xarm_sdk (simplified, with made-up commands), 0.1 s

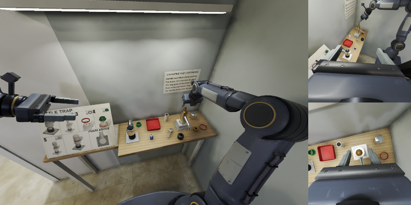R 570 -344 224, 46 -5 -89, -9 -100 1, 54. L 398 236 425, 24 -87 -43, -94 -32 12, 110. Base. Camera 57 -15 684, 77 -14 -62, -17 -98 0
right.set_servo_cartesian([570.4, -343.8, 223.6, 179.6, -27.7, -5.2])
right.set_gripper_position(415)
left.set_servo_cartesian([397.9, 236.4, 424.9, 163.8, -63.7, -56.8])
left.set_gripper_position(850)
base.move(0.0, 0.0, 0.0)

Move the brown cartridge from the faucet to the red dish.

right.set_servo_cartesian([573.3, -339.6, 195.7, 180.0, -28.2, -7.9])
left.set_servo_cartesian([398.3, 236.6, 424.7, 163.9, -63.7, -56.9])
base.move(-0.1, 0.1, 0.0)
